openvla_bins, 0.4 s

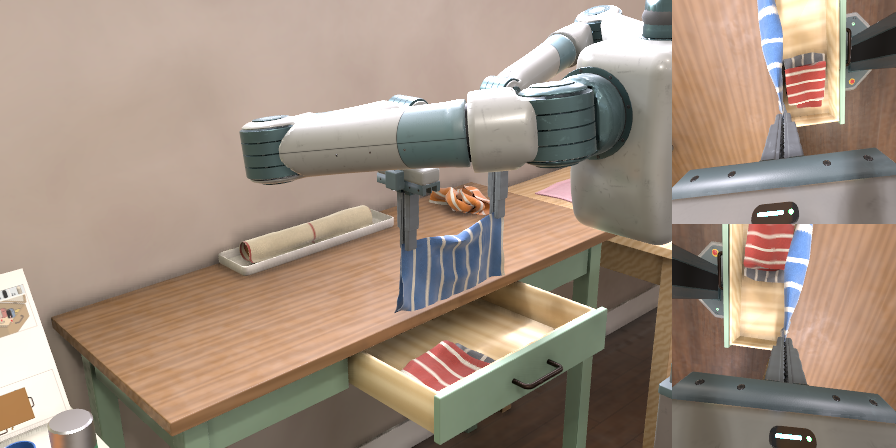R 353 -27 1744, 5 94 34, -63 -24 74, 2. L 144 38 1588, 4 94 35, 63 25 -74, 3. Base. Camera 1622, -4 -94 -34

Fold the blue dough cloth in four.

127 145 136 129 127 130 3 127 144 136 128 126 128 11 128 128 128
